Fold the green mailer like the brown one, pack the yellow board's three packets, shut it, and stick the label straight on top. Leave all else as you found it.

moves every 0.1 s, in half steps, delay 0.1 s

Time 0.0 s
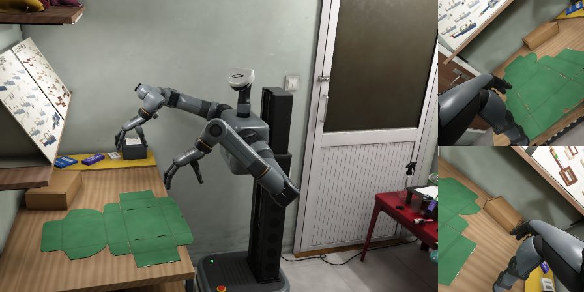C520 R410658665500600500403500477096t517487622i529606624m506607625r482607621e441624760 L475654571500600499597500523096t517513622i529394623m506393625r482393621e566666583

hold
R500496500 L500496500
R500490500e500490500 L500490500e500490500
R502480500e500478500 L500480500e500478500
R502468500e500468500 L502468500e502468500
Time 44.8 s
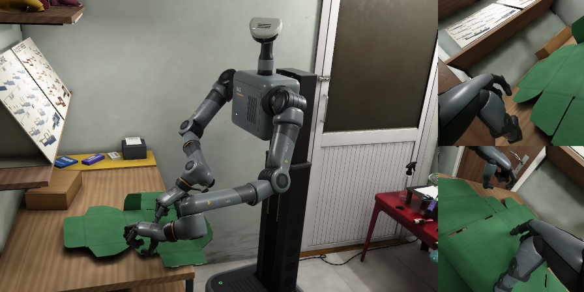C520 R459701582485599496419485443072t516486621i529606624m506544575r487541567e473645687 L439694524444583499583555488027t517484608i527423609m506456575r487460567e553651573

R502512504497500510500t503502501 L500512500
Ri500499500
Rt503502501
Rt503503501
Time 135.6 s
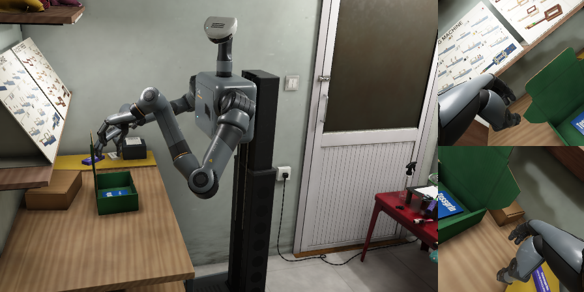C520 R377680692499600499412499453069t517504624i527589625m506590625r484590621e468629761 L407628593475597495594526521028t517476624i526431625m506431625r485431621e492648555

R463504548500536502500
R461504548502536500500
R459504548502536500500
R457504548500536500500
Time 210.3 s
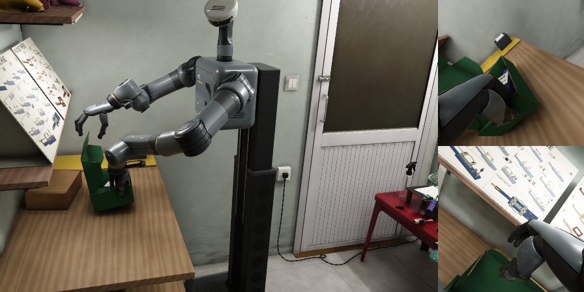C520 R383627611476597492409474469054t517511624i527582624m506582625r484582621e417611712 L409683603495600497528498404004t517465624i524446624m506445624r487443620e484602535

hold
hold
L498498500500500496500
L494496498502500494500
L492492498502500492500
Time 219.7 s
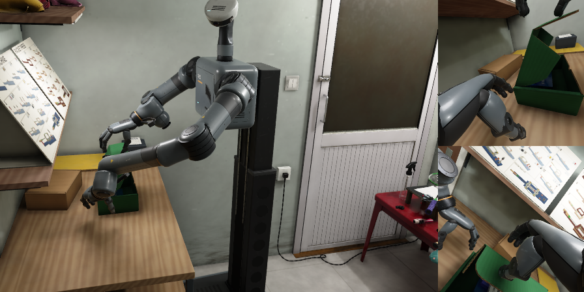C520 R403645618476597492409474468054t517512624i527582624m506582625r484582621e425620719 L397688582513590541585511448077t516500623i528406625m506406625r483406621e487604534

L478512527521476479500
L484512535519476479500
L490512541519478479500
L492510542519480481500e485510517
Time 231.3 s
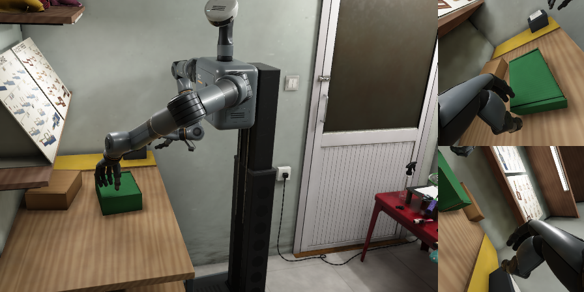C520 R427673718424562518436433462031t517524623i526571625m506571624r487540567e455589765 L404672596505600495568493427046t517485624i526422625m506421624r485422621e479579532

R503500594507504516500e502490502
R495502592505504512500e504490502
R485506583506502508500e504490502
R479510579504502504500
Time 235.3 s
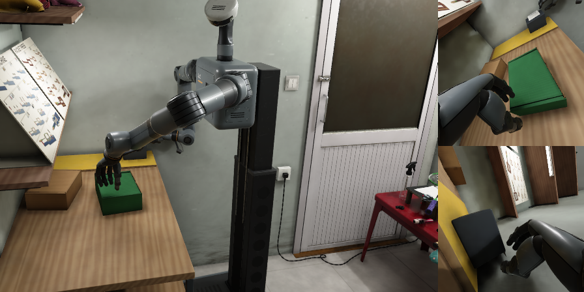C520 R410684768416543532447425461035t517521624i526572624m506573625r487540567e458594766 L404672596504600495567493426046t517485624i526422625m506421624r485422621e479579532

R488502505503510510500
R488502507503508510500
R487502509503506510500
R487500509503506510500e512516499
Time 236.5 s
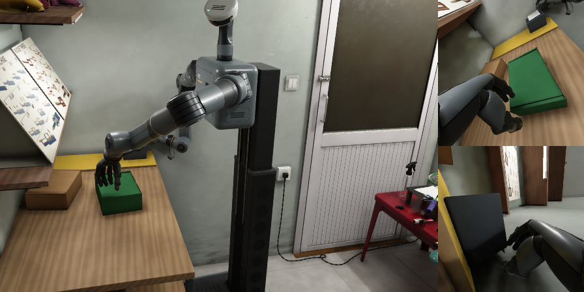C520 R404684772414527544455419463035t517521624i526572624m506573625r487540567e461604763 L404672596504600495567493426046t517485624i526422625m506421624r485422621e479579532

R476502495
R472502492
R474502492502502500500t500504500i500498500m500497500
R478500493t500506500i500496500m500494500
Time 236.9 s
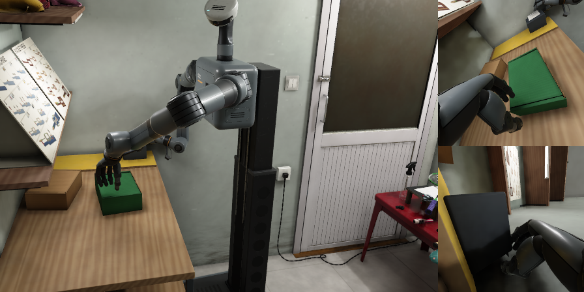C520 R399684771414527544455419463035t517521624i526572624m506573625r487540567e460604763 L404672596504600495567493426046t517485624i526422625m506421624r485422621e479579532

R482498495t500506500i500496500
R490498497t500505500i500496500m500494500
Rt500500499i500496500m500494500
R498500498t500499500i500496500m500494500
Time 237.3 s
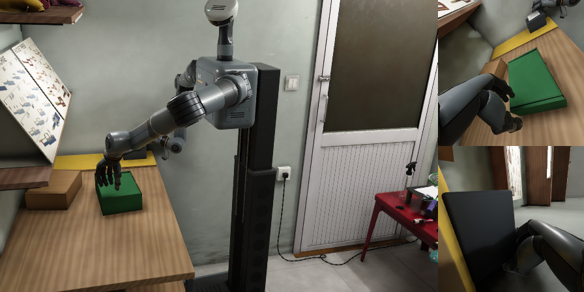C520 R396684770415527545455419463024t517526624i525568624m506566625r487540567e459605762 L404672596504600495567493426046t517485624i526422625m506421624r485422621e479579532

Ri500496500m500494500
Ri500496500m500494499
Ri500495500m500494500
Ri500495500m500494500
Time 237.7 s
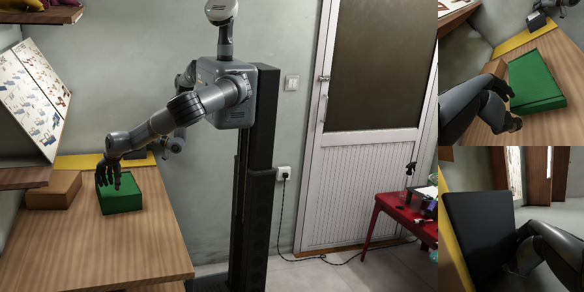C520 R396684770415527545455419462019t516525624i525563625m506558625r487540567e459605762 L404672596504600495567493426046t517485624i526422625m506421624r485422621e479579532

Ri500495500m500495500
Ri500495500m500495500
Rt501504499i500499499m500499499
Rt501509499i500498499m500498499r500500498
Rt502514497i500496498m500497497r500500497
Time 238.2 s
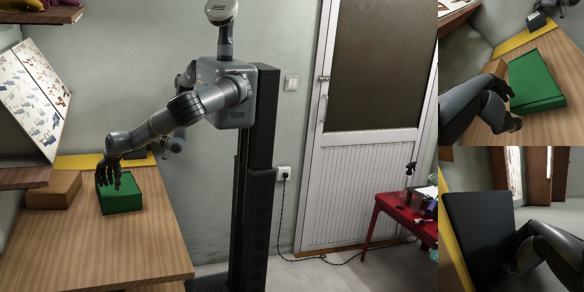C520 R396684770415527545455419462014t516525624i525559625m506552625r487540567e459605762 L404672596504600495567493426046t517485624i526422625m506421624r485422621e479579532

Rt502514497i500494498m500496498r500500497
Ri499493498m500496498r500500497
Ri499491497m500496498r500500497
Rm500496499r500500497
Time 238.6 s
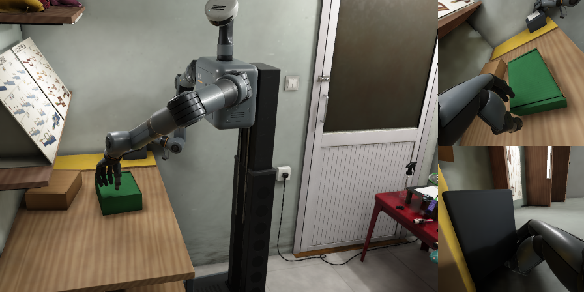C520 R396684770414526544455419462003t516534622i525558624m506549623r487540564e459605762 L404672596504600495567493426046t517485624i526422625m506421624r485422621e479579532

R500498498498500500500r500500497
R500492498m500499501r500500497
R498482496t502509498i499494498m500499500
R500474496r500501497
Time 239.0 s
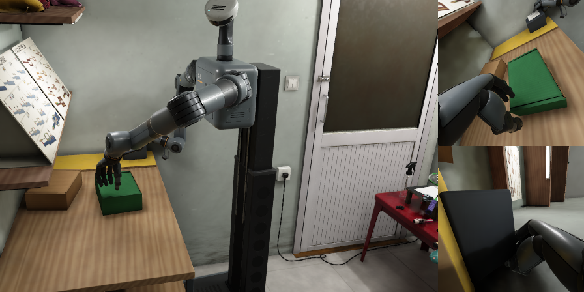C520 R396684770414526544456419462001t516534622i524556624m506546622r487540560e459604763 L404672596504600495567493426046t517485624i526422625m506421624r485422621e479579532

R500470494
R500468492i500500501m500498499
R501474490i500499500m500496498r500501499
R500484496t501506498i500498500r500502499
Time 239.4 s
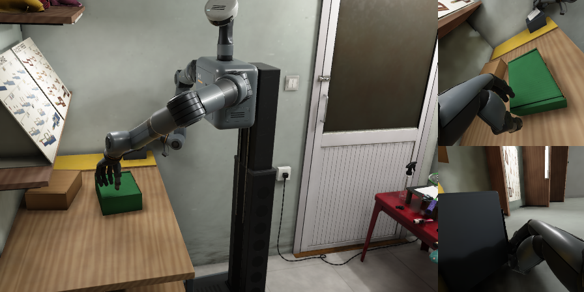C520 R396678769414527544456419462000t517536622i524553623m506547623r487541557e458599764 L404672596504600495567493426046t517485624i526422625m506421624r485422621e479579532

Rt500504500m500496499
Rt500504499i500498500
hold
R502500500t500506498i500497499m500496498 L500500500
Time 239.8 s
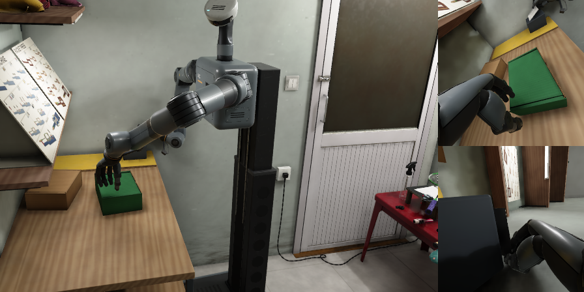C520 R396676769414527544455419463000t517536623i524553624m506547623r486543556e458597765 L404672596504600495567493426046t517485624i526422625m506421624r485422621e479579532

Ri500497499m500496498
hold
Ri500498500
Rm500496498
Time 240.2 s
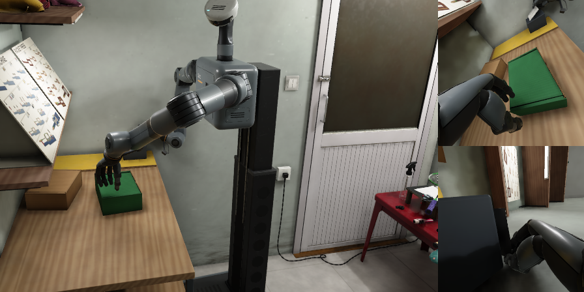C520 R396676769414527544455419463000t517536622i524553624m506546623r486543556e458597765 L404672596504600495567493426046t517485624i526422625m506421624r485422621e479579532

hold
hold
R503478490 Lt500495500i500505500m500505500r500505500
R503456480
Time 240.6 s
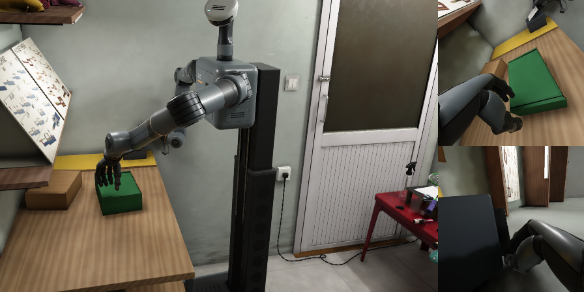C520 R396676769414527544455419463000t517536622i524553624m506546623r486543556e458597765 L404672596504600495567493426046t517485624i526422625m506421624r485422621e479579532

R504448474 Lt500495500i499506500r500505500
R506450468 Lt500496500i499506500m500505500r500505500
R505454452498496500500 Lt500496500i499506500m500505500r500505500
R506458438494494500500t499507498m500495497 Lt500496500i499506500r500505500
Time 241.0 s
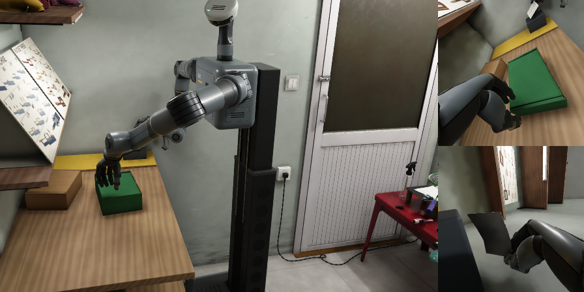C520 R397667764415527545455419463000t517536622i524553624m506546623r486543556e458587767 L404672596504600495567493426035t517479624i526428625m506427624r485428621e479579532

R504462428492494500500t499508498i500497499m500494497 Lt500496500i499506500m500505500r500505500
R507466420494494498500t499510497i500496498 Lt500496500i499506500m500505500r500505500
R507478414492494498500 Lt500496500i499506500m500505500r500506500
R505488410490492497500t500511497m500493496 Lt500495500i499506500m500505500r500506500
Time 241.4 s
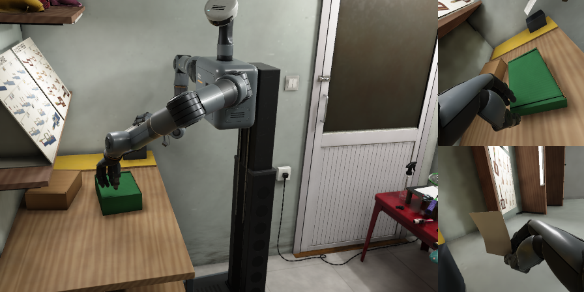C520 R399658749413530540455418465000t516536623i524552624m506546623r486543556e457581767 L404672596504600495567493426024t517475624i525436625m506433624r486434621e479579532

R503494406490490497500t500509497i500497499e484518493 Lt500495500i499506500m500505500r500506500
R506498404490490497500t499507498i500498500m500494497e484528491 Lt500495500i499507500m500505500r501506500
R506500402490492497500 Lt500495500i499507499m500505500r501506500
R506500404490492497500 Lt500495500i499506499m500505500r501506500
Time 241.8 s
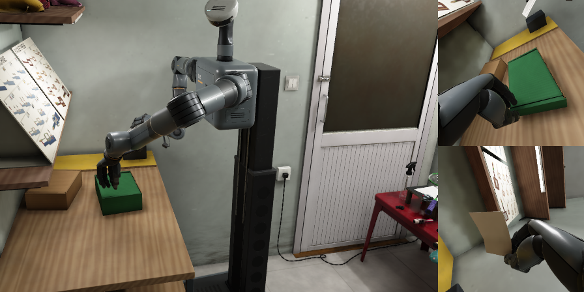C520 R400657728412535532455416468000t516536623i524553624m506545623r486543556e454585766 L404672596504600495567493426012t517470624i524443625m506439624r486441621e479579532

R506498404490490497500 Lt500495500m500505500r501506500
R506498404490490497500 Lt500495500m500505500
R506500404490492497500 Lt500495500m500505500
R506500404490492497500e481554475 Lt500495500m500504500
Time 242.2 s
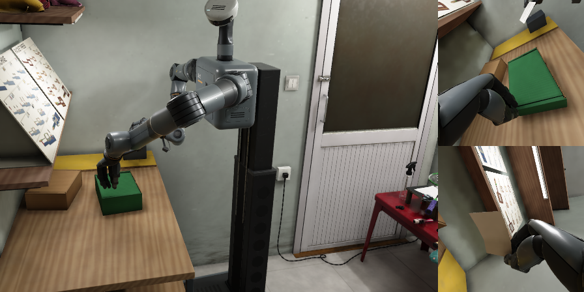C520 R401657707411539524455415472000t516536623i524552625m506545623r486543556e452594763 L404672596504600495567493426001t517464624i524449624m506445625r487448621e479579532

R506500402490490495500 Lt500498500m500501500
R504500404490490495500 Lt500494498i500503499m500501499
R506498404490492497500 Lt501490496i499506498m500503498
R505498406490492497500 Lt501486495i499508497m500504498
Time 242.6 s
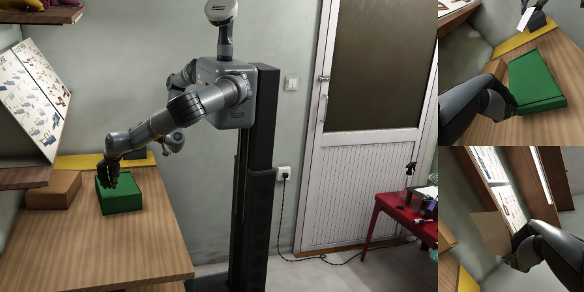C520 R402657686411543516455414475000t516536623i524552625m506545623r486543556e449607757 L404672596504600495567493426000t517461624i524448625m506448624r487449621e479579532

R506500404490490495500e481554451 Lt501495499i500504499m500501500
R505500410490492497500e479548451 Lt501498499i500502499
R503500444494494498500
R501500480 Lt500498499
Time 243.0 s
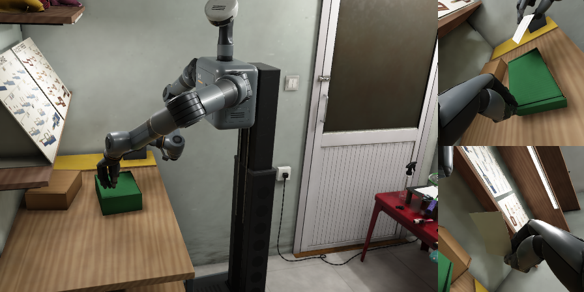C520 R404657665411545508454413479000t516536623i524552625m506545623r486543556e446619747 L404672596504600495567493426000t517459623i524448625m506449624r487449621e479579532

hold
R500498504498500500500
hold
R498502496500502500500 L500500498500498500500t501496499
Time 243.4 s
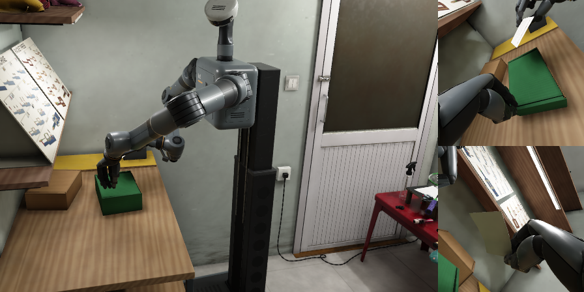C520 R404657662411546506454414479000t516536623i524552625m506545623r486543556e445620746 L404672596504600495567493426000t516460623i524449624m506449624r487449621e479579532

R492516469508506492500 L502502500500492500500
R485530445515512485500 L504504502500488500500
R484536433517516483500i500498499m500494496 L504504502500484500500
R482536431517518483500t499509497m500493495e516564425 L504504500500484500500
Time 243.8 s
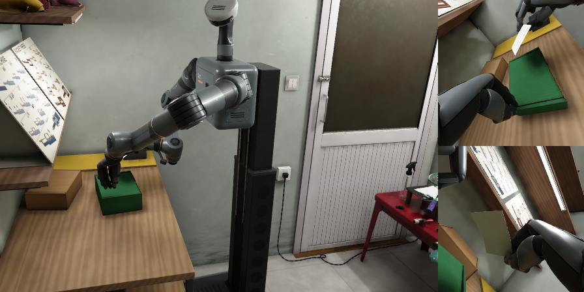C520 R402660657414550513448417477000t516536623i524552625m506545623r486543556e445625740 L404672597505600495571493430000t517459623i524448624m506449624r487449621e480581532

R484538437515516483500t499510497i500497499m500492495e520558425 L504502502500484500500i500503499
R487538447513514485500t499511496 L504502504500484500500
R494538468509508490500 L504502504500484500500
R501538486504502494500 L504502504500484500500
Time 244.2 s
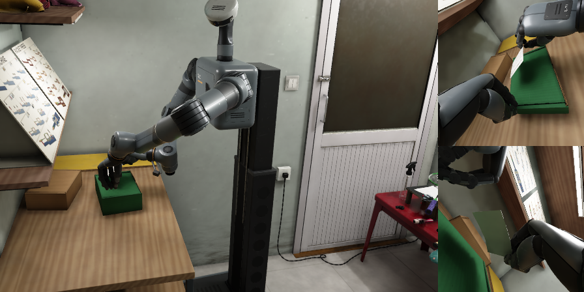C520 R399669644423557530436427475000t516536623i524553625m506545623r486543556e447637723 L405673597505600496579493439000t517459623i524448624m506449624r487449621e482585531

R508538498t499508498m500493496 L504504504500482500500
R514532505t499506498i500499499m500494496 L504502504500484500500
R516526507 L506504504500484500500t500497499i500502499
R514522507t499507498m500494497 L504504504500484500500
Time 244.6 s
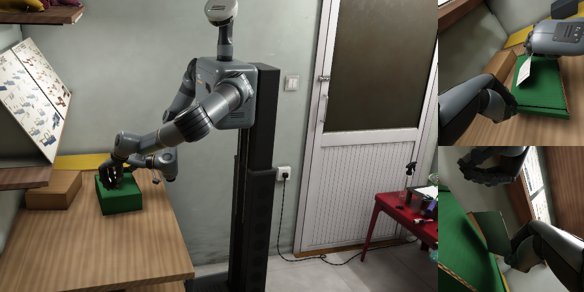C520 R400676642425558532434429474000t516536623i524552624m506545623r486543556e450640720 L406674598506600497586493449000t517459623i524448624m506449624r487449621e485589531

R510520505 L502502502500488500500
R508518504 L502502502500492500500
R506512502 Lt501497499i500503499
L500500502500498500500
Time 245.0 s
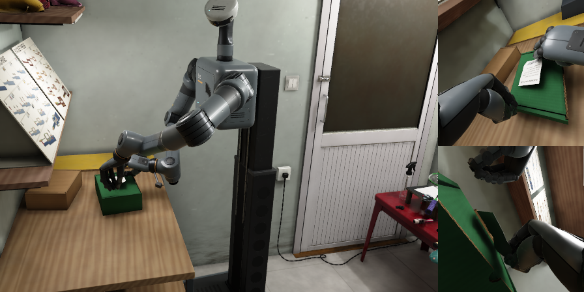C520 R403681644425558531434429474000t516536623i524553624m506545623r486543556e452641720 L406674598506600497590493457000t516459623i524448624m506449624r487449621e486593531

hold
hold
hold
hold
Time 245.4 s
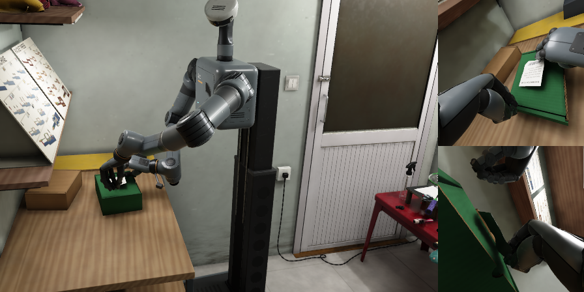C520 R403682644425558531434429474000t516536623i524553624m506545623r486543556e452641720 L406674599506600497591493458000t517459623i524448624m506449624r487449621e486593531

R498498500
hold
hold
hold
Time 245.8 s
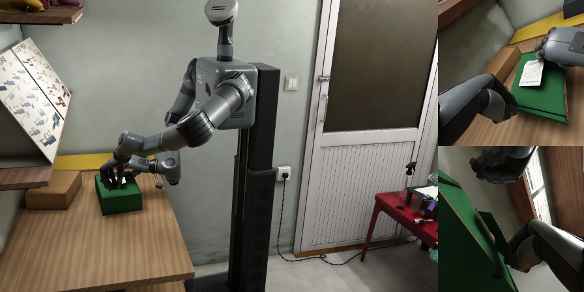C520 R403681644425558531434429475000t516536623i524553624m506545623r486543556e452641720 L406674599506600497591493458000t517459623i524448624m506449624r487449621e486593531

L496502530500496500500
R500500500500498500500 L492504562500492500500e466528528
R500502502 L489506578498490500500e456532537
R500502502500496500500 L488506575498490500500
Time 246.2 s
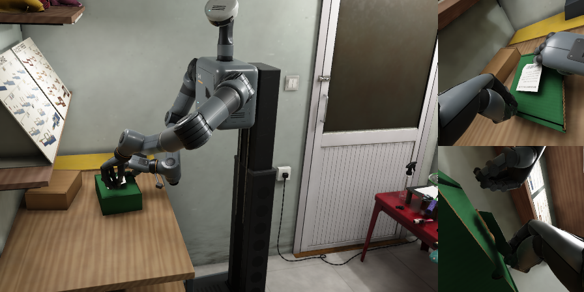C520 R403681643425558531435429474000t516536623i524553624m506545623r486543556e452641720 L406675605507600498592493461000t517459623i524448624m506449624r487449621e483596533

L492512562500492500500
R500500500500498500500 L495516544
L499522524500498500500
L500528508
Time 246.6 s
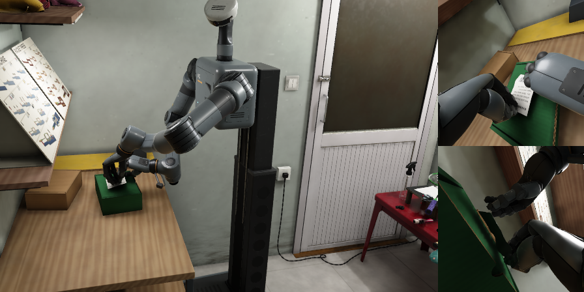C520 R403682644424558529435429473000t516536623i524553624m506545623r486543556e452640721 L403678618507600497594493466000t517459623i524448624m506449624r487449621e476603541

L500532502
L500532504
L500526502i500502500
L502520500t501492498i500505499m500501500
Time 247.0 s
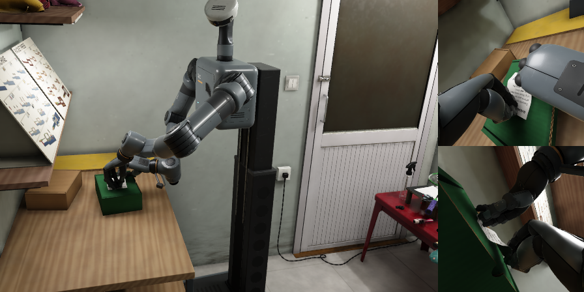C520 R403682644424558529435429473000t516535623i524553624m506545623r486543556e451640721 L403684620507600497594493466000t516460623i524449624m506449624r487449621e475607544

Lt502487496i500506498m500502499
hold
L504520498
R498500500 Lt502487495
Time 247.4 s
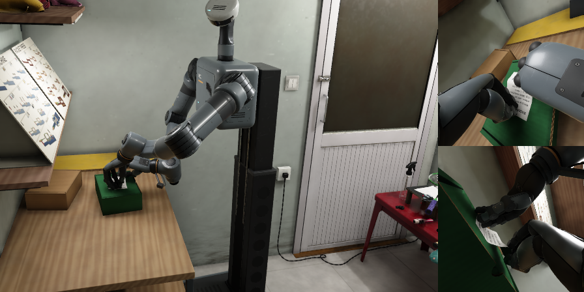C520 R403682643424558529435429473000t516535623i524553624m506545623r486543556e451640721 L403684620506600498594494466000t516460623i524451624m506451623r487449621e475608544

Rt499506498i500499500m500496497
Rt500502499m500499499
R498498500t500499500i500501500m500501500
Rt500498500m500501500
